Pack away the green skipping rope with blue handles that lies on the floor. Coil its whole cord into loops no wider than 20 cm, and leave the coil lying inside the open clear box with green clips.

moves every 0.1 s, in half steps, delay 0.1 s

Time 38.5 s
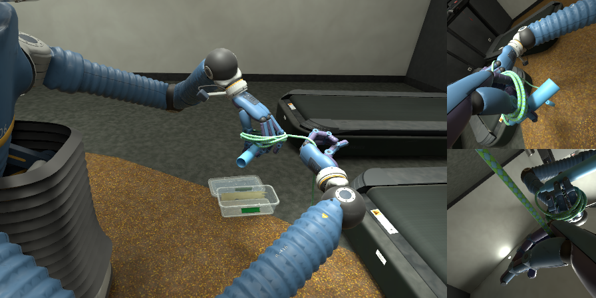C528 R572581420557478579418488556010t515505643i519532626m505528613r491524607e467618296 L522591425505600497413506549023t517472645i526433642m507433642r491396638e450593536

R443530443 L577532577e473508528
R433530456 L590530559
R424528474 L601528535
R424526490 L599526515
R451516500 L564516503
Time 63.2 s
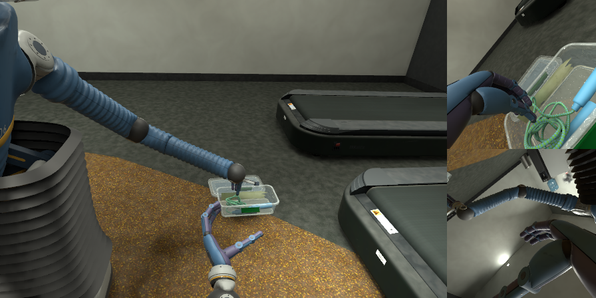C528 R514637402557478579418488555116t515473639i523611642m506611642r490612638e410646269 L525715548502598518493518402012t515472644i523445642m506445642r490444638e406632543

L479438480e487490518
L487466487
hold
hold
L498496499
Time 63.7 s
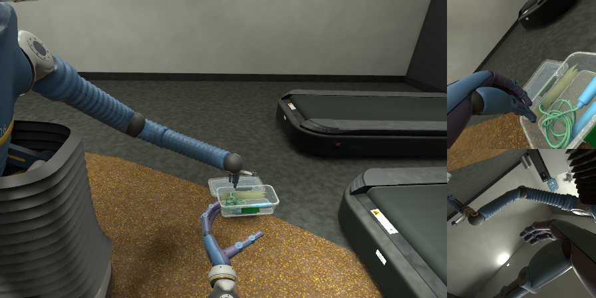C528 R514637402557478579418488555116t515473639i523611642m506611642r490612638e410646269 L521703544502598518493518402012t515472644i523445642m506445642r490444638e402629547

hold
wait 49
L495484492t500504500i500496500m500497500r500496499
L491472485t500507500i500493500m500493500r500493499
L485460479t500510500i500490500m500490500r500490500
L481452474t500511500i500489501m500489500r500489500
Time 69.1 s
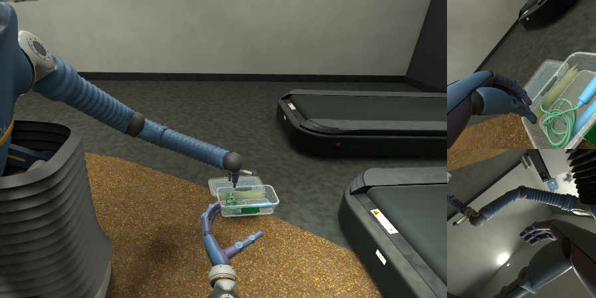C528 R514636402557478579418488555116t515473639i523611642m506611642r490612638e410646269 L520700542501598518493518402019t515475644i523442642m506441642r489441637e402629548

L481452474t500512499i500489500m500489500r500489500
L484458476t500512499i500489500m500490500r500489500e499492509
L487468483t500511499i500489500m500490500r500490500
L491474487t500512498i500489500m500490500r500490500
L495484492t500511498i500490500m500489500r500490500
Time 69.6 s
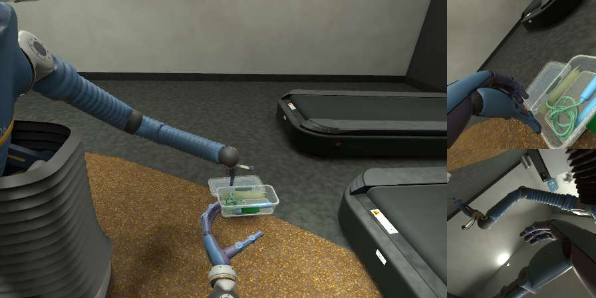C528 R514637402557478579418488555116t515473639i523611642m506611642r490612638e410646269 L516690536502598518493518402054t515493644i523424642m506424642r489423637e400627551

Lt500511498i500490500m500489500r500489500
Lt500512500i500490500m500489500r500489500
Lt500511501i500489500m500489500r500489500
Li500489500m500489500r500489500
Lt500513497i500489500m500489500r500489500
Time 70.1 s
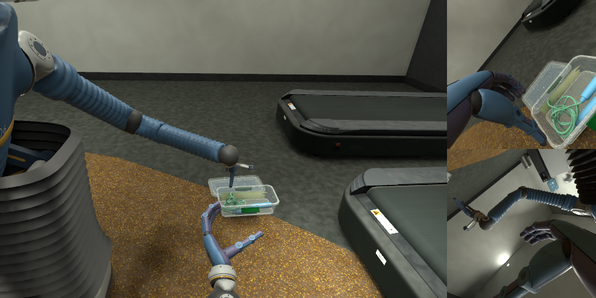C528 R514637402557478579418488555116t515473639i523611642m506611642r490612638e410646269 L516689535501598518493518402088t515510643i523407642m506406642r489406637e400627551

Lt500512496i500490500m500490500r500490500
Lt500512496i500490500m500490500r500490500
hold
hold
hold
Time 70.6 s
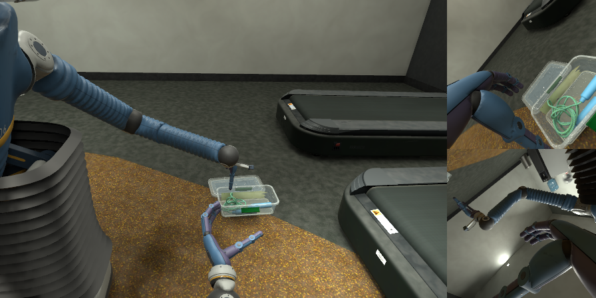C528 R514637402557478579418488555116t515473639i523611642m506611642r490612638e410646269 L516689535501598517493518402116t515526639i523390642m506390642r489389638e400627551

hold
hold
hold
hold
hold
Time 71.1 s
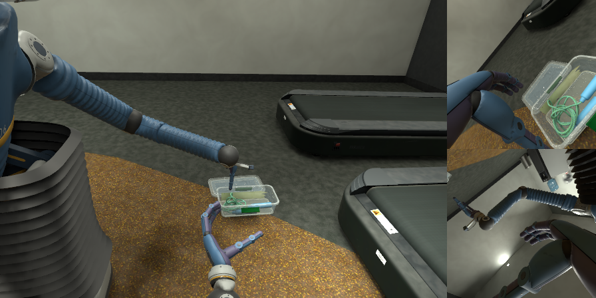C528 R514637402557478579418488555116t515473639i523611642m506611642r490612638e410646269 L516689535501598517493518402116t515527639i523389642m506389642r489388638e400627551

hold
hold
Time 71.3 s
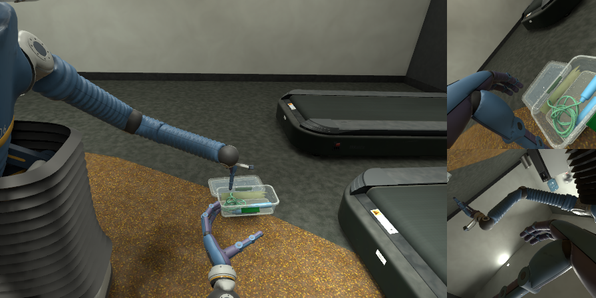C528 R514637402557478579418488555116t515473639i523611642m506611642r490612638e410646269 L516689535501598517493518402116t515527639i523389642m506389642r489388638e400627551

hold
hold
hold
hold
hold
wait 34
done
